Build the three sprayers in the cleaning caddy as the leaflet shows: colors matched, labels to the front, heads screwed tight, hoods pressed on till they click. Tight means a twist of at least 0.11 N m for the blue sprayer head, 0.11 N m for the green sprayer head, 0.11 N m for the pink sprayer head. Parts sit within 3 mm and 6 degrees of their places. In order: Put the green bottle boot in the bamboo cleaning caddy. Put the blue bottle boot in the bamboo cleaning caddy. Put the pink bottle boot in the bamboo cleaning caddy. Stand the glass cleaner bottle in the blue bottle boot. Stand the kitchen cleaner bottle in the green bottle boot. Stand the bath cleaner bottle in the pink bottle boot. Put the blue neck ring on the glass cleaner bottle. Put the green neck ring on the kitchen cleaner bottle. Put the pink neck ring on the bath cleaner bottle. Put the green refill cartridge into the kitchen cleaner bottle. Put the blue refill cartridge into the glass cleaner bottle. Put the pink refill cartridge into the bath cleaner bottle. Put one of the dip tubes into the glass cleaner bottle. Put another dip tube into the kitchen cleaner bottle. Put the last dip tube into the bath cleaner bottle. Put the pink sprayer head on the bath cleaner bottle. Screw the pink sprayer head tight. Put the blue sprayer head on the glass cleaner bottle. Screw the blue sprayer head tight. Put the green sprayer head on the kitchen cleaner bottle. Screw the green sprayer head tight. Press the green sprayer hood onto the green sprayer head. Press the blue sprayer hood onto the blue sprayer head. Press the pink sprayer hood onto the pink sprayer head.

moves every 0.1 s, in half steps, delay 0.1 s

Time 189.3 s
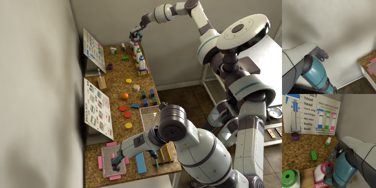C547 R481807703503598482409510541009t525536634i527575636m509556579e597703657 L492693344500600500598500521119t521514652i530370654m506370654e593719323

hold
Rt500498500i500502500
Rt500498500i500502500
Rt500495500i499505500m500500501
Rt500493501i499509500m500499506
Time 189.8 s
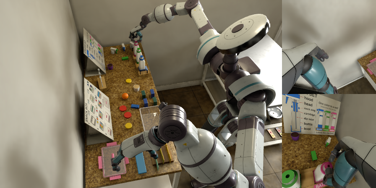C547 R481807703503598482409510541012t525534634i527577636m509556579e597703657 L492693344500600500598500521119t521514652i530370654m506370654e593719323

Rt500493500i499510499m500500507
Rt499497499m500500507
Rt500500499m500500507
Rm500499506
R493492491t500501500m500499505
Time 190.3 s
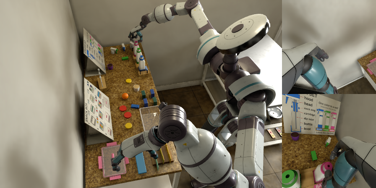C547 R481807703503598482409510541023t524528633i525588635m509555588e597703657 L492693344500600500598500521119t521514652i530370654m506370654e593719323

R482478477502500500500
R463472453504500501500m500500501
R442478425504502501500
R425488406504502501500
R416494396506502501500
